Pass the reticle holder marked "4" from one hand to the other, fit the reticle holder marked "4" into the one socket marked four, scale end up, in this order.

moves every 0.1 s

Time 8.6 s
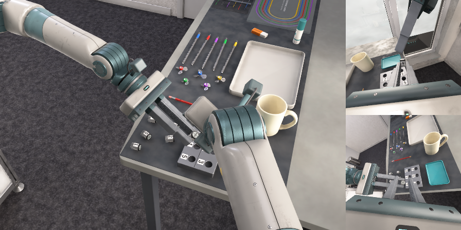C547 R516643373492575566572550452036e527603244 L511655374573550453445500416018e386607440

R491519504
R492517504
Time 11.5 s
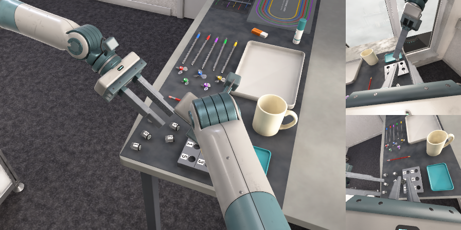C547 R515653382499580560577539450018e525603256 L496648384573550453445500416034e367604442

R511520538488500481500 L452490528
R512523535488501480500 L455493526
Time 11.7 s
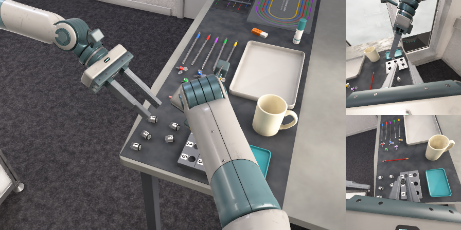C547 R517656389507584554581527447018e521600267 L488646389573550453445500416034e357604442

R511527531489501480500 L461495523
R509528524490501482500 L470497517
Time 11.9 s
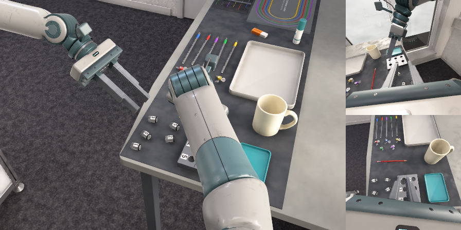C547 R519662396519587546583511445018e517599277 L479645395573550453445500416034e348603440

R506528515493500487500
R504523507496500492500 L493499502
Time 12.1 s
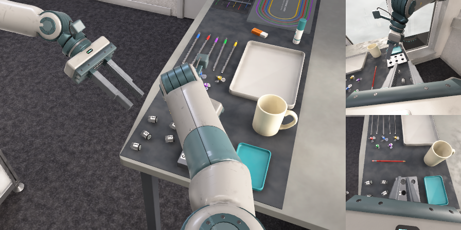C547 R520667399526587542583502445018e512599284 L476645396573550453445500416034e344603440

R502515502
R501507499
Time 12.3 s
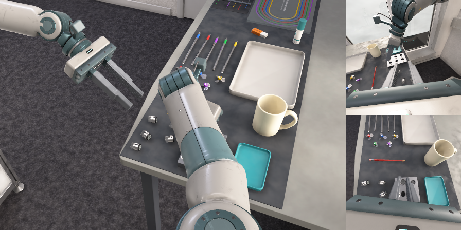C547 R521670399527587542583500445018e511600286 L477645396573550453445500416034e344603440

hold
hold
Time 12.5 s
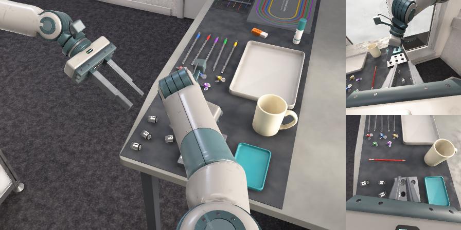C547 R521670399527587542583500445018e511601286 L476645396573550453445500416034e344603439

R499499499
hold
hold
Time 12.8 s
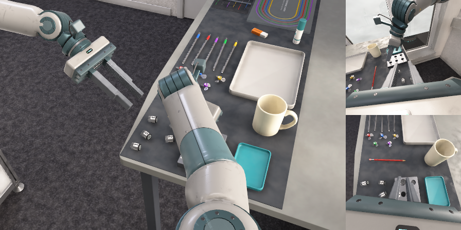C547 R521670399527587542583500445018e511601286 L476645397573550453445500416034e344603439

hold
R499504498
R499509497
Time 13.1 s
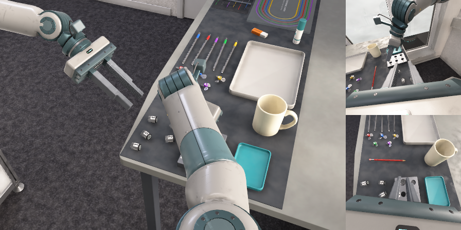C547 R521670399527587542583500445018e511601286 L476645397573550453445500416034e344603440

R499511497
R499508498
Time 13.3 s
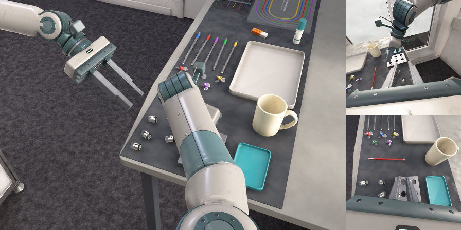C547 R521673399527587542583500445018e511602286 L476645396573550453445500416034e344603440

R499506499
R499506499
